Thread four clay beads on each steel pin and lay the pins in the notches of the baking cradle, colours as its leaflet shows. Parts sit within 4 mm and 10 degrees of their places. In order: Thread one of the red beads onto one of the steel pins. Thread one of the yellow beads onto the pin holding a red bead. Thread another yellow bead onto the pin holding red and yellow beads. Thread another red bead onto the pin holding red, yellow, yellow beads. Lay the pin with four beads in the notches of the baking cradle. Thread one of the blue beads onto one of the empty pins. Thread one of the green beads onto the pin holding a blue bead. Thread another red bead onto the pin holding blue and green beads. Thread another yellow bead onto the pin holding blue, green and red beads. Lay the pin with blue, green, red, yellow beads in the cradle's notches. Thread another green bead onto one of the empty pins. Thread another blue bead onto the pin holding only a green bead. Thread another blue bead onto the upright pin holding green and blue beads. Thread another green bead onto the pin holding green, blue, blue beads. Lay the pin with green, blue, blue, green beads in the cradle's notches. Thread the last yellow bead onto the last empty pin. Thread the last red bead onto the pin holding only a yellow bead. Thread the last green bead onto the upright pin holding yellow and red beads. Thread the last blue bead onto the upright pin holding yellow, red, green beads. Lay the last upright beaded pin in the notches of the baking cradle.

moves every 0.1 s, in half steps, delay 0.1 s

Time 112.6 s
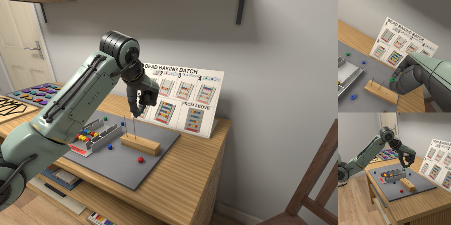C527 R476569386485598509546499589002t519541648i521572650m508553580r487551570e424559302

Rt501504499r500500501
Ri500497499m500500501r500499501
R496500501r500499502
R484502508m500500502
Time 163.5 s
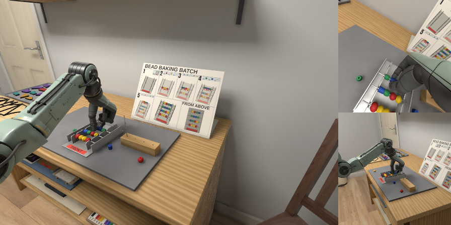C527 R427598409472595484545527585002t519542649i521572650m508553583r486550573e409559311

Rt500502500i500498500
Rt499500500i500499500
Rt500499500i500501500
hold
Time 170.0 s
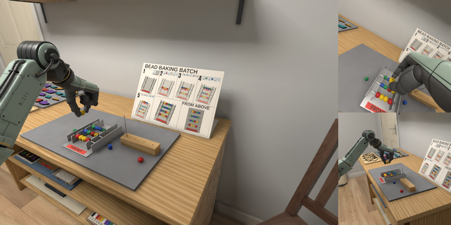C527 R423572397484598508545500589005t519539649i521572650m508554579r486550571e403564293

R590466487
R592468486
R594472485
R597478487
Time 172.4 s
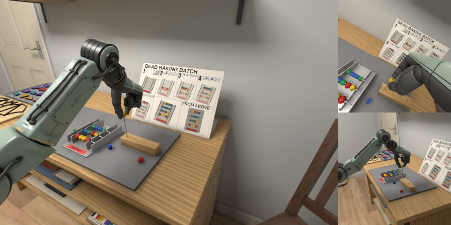C527 R461573393484598508546500589005t520539649i521573651m508553582r486549573e417561300

R503544501t500505499i501495498
R503588503t500502500i500498500
R503600501t500499500i500501500
R502588499
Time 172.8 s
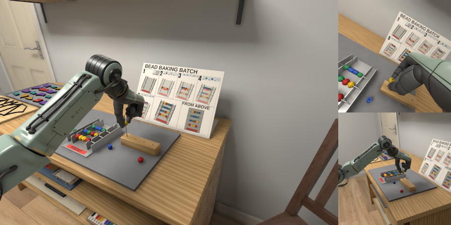C527 R462585393484598507545501589006t520538649i521573651m508553582r486549573e415562297

R502554499t500499500i500501500
R500518500t500499500i500501500
Rt500497500i499503500
Rt500494499i499507499m500500502r500500502
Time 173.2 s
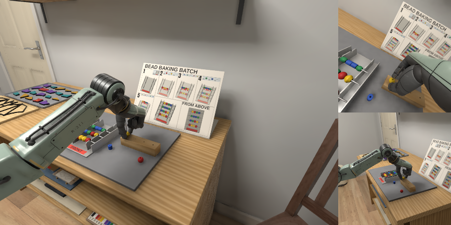C527 R462595393484598508545501589008t520537649i521575651m508553582r486549573e412563294

Rt500493499i499508499m500499504r500499504
R501492497t500501500i500500499m500500506r500499505
R503476495500504500500t500499500i499500500m500499504r500499504
R508470487500512500500t500497500i500502500m499500503r500500503
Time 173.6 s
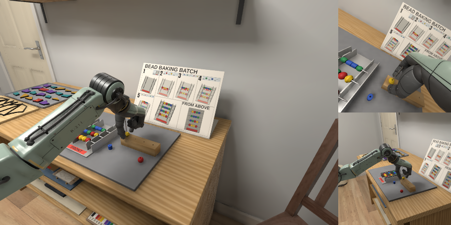C527 R462593393484598508546500589015t520532649i520580650m508552587r486548577e412563294

R518478471500522500500m499500502
R522490459500528500500t500497500i500503500
R523496456500532500500r500500501
R524500458500534500500
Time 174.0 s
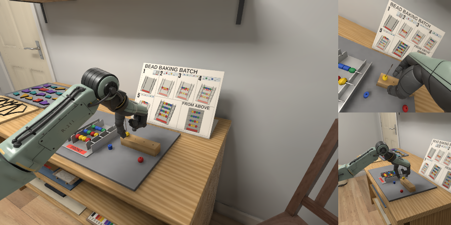C527 R466589386486598511561500579020t519529648i520583650m508552589r486549579e410564291

R523502461497534499500
R521504463497532499500
R520504464500532500500
R520506464500534500500
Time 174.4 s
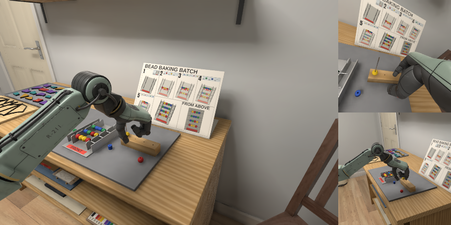C527 R472589377489598514579500561020t519528649i520583650m508552589r486548580e406565285

R520510464497534499500
R520516464497532499500
R520522466500532500500
R517530469500530500500
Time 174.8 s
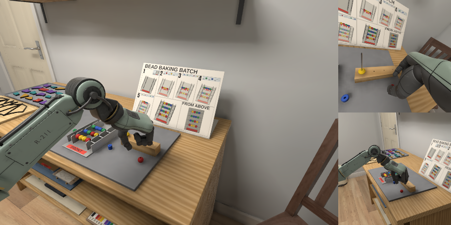C527 R476592369493598516592500538020t519528649i520583650m508552589r486548580e403565282

R510532480499524498500
R504526492497516499500
R499514498
R500504500500502500500
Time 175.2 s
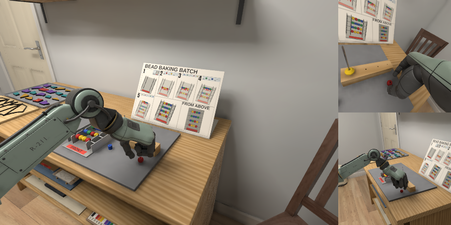C527 R478598365496599517597500523020t519528649i520583650m508552589r486548580e401565279

hold
hold
R498518501t500503500i500496500
R498536501t500505500i500495500
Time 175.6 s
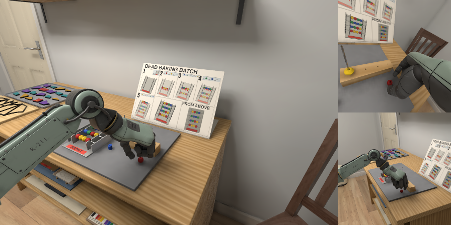C527 R478599365496598517597500522020t519529649i520583650m508552589r486548580e401565279

R498528501i500494500
R500512500t500504500i500494500
Rt500504500i501494500
Rt500504500i501494500
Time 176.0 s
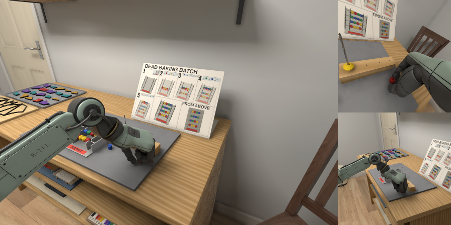C527 R478604365496598517597500523012t520534649i521576650m508552589r486548580e400565278

Rt500504500i501494500
Rt499504500i500494500
Rt500501499i500497499
Rt500505499i500494498m500500498r500500497
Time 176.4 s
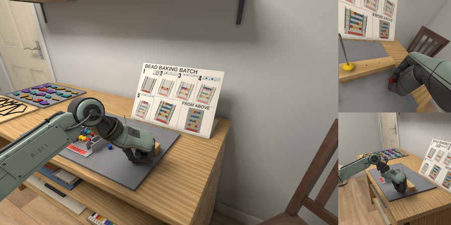C527 R478604365496598517597500522006t519536649i521571651m508552589r486548580e400565278

Rt501506498m501500496r500500496
Rt501508498i501494498
Rm500500496r500500496
R500496500t501506499m500500496
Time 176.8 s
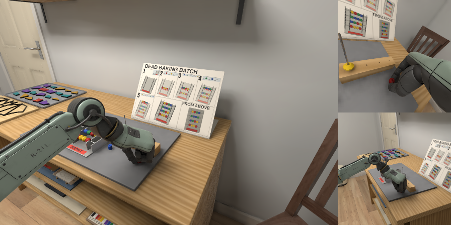C527 R478604365496598517597500522006t520537648i521570650m508552586r486548576e400565278

R499490503500498500500m500500496r500500497
R495470510500490500500m500500496r500501497
R492450520500482500500i501495499
R490446527500472500500t500505499i500496499r500501499
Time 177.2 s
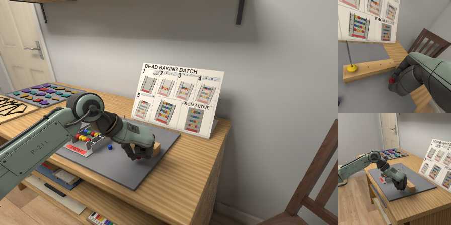C527 R477599367495598517596500528006t520536649i521570650m508552581r486549572e401565279

R487450532500466500500m500500501
R488452534500464500500i501495499r500500501
R488456534500464500500t501506499
R487458532500464500500i501494498m500501499
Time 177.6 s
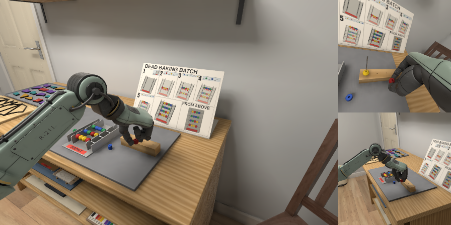C527 R474588374492599515586500551006t519537649i521571651m508552581r486550572e405565284

R487458532501464502500t501507499i501493498r500501499
R487458532501464502500
R488458534500464500500m500500499r500501498
R487458536500466500500
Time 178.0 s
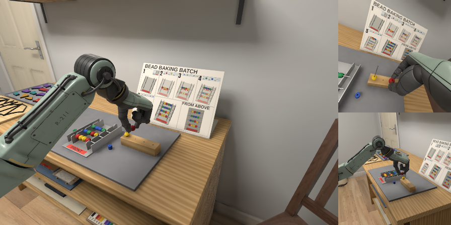C527 R471579381488599512568500573006t519537649i522571651m508553580r486550571e411564290

R485458537501466502500
R484464535501470502500
R487472532501478502500
R493484517501488502500
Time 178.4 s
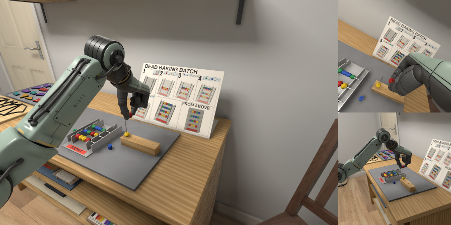C527 R468570389485599508548500587006t519537649i522571651m508553580r486551570e418561299

R497494505500496500500
R500500500
hold
R498500501
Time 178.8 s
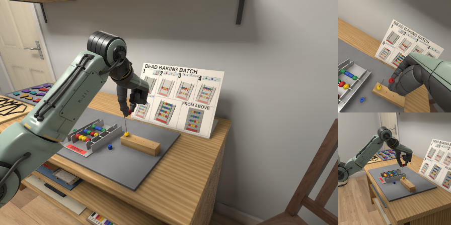C527 R467569390485599508545500589006t519537649i522571651m508553580r486551570e420560302

R485502511
R473504520
R474506517
R484506510
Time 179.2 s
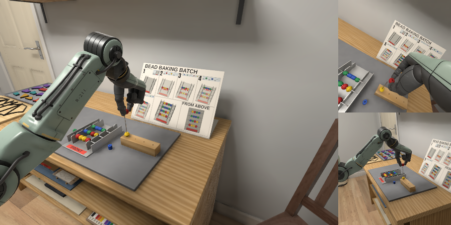C527 R463569393485599508545500589006t519537649i522571651m508553580r486551570e419560302

R493508504t502507498m500500499
R498510501
R500514500
R500514500
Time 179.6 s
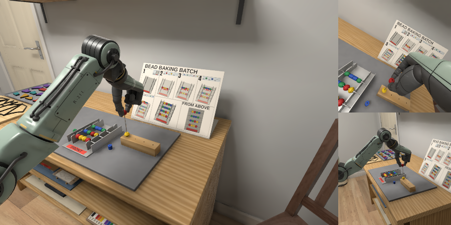C527 R462571394485599508545500589006t520537649i522571651m508553579r486551570e418561302

hold
hold
R500500500
hold
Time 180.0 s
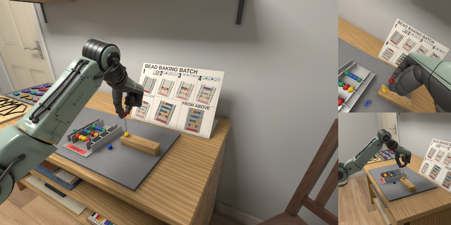C527 R462573394485599508545500589006t520537649i522571651m508553579r486551570e417561301

R500506500t501505499i500495499
R502534499t500502500i500498500
R503566497t500499500i500500499
R503576495i500500499
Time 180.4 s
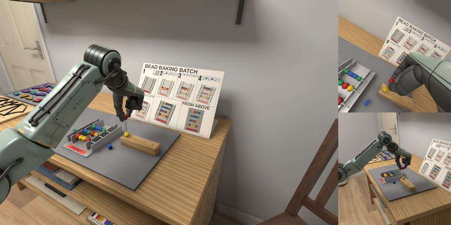C527 R462578394485599508545500589007t520537649i521571651m508553579r486551570e416561300

R503568497t500499500i500501500
R501542497i500502500
Rt500497500i500503500
R500500500t500494500i499508500m500500502r500499503
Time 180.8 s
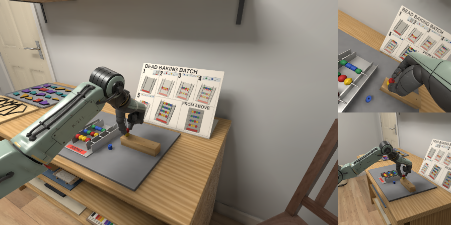C527 R463590393485599508545500589009t520535649i521573651m508553579r486551570e413563295

Rt500493500i499509500m500498505r500498506
Rt500496500m500498505r500499506
Rt500499500m500498505r500499506
Rt500501500m500499504
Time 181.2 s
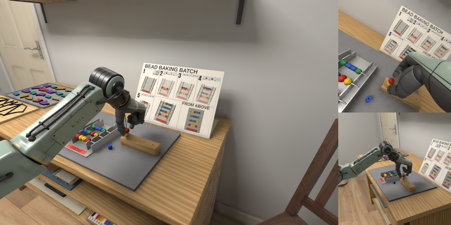C527 R463590393485599508545500589018t519529649i521582650m508551583r486549576e413563295

R500496500m500500503r500499503
R498476501m500500503
R495454504500498500500m500501502r500500501
R475442521499494498500
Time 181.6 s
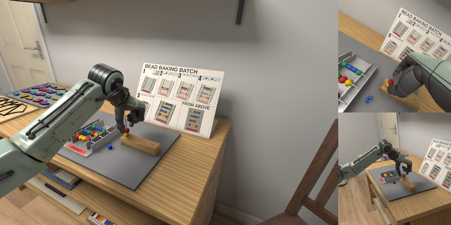C527 R462586393485599508545500589018t519530649i520582650m508551587r486548580e413563295

R451442537499490498500m500501501
R429462547497488499500m499501502
R413486550497486499500
R405506544499486496500
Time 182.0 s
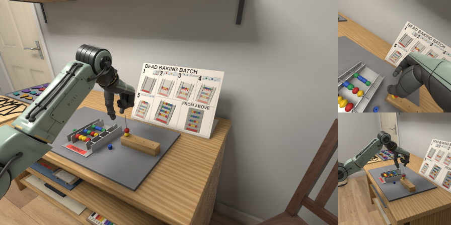C527 R450577402486599506538500592018t519530649i520582650m508552589r486548580e414561302

R403516539501486496500
R403524530499484498500
R405530525499484498500
R405536519499486498500
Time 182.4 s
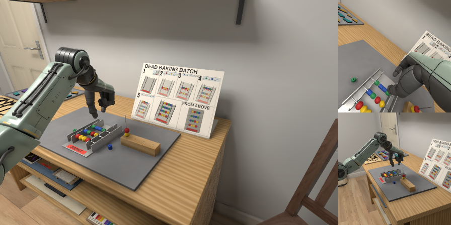C527 R429581410489599503527500596018t519530649i521582650m508552590r486548580e409561304

R405540513499486498500
R405544506501486497500
R414548501501488497500
R435552496500490500500
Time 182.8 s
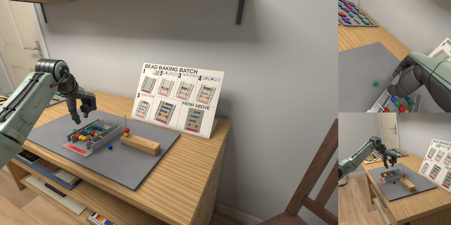C527 R407590412491600501517500599018t519530649i521582650m508552590r486548580e403562301

R459548497500492500500
R480530496
hold
hold
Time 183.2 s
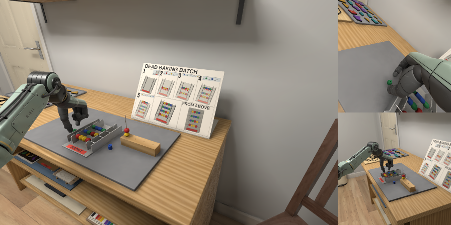C527 R400598412492600500512501599018t519530649i521582650m508552590r486548580e400563298

hold
R501518502t500503500i500497500
R501536502t500507500i500493500
R500528500
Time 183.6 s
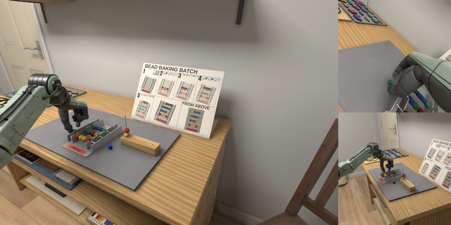C527 R400601412492600501512500599016t519531649i521581651m508552590r486548580e400563297

R500512500t500506500i500493500
Rt500505500i501493500
Rt500505500i501493500
Rt500506499i501492499
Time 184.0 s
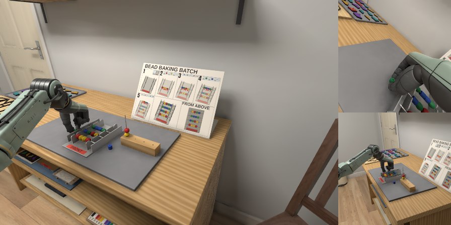C527 R400604412492600501512500599005t520539649i521573651m507552590r486548580e400563297

Rt500503499i500496499m500500499
Rt500506498i501493498m500500497r500500497
Rm501499496r500500496
Rt500508498i501492498m501500496
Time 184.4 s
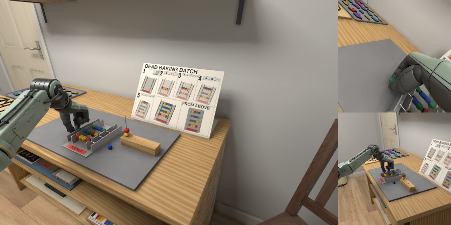C527 R400604412492600501512500599003t520540649i521571651m507552588r486548578e400563297

Rm500500496r500500496
Rt501507498m500500496
R500498500m500500496r500500497
R501490497m500500496r500501497
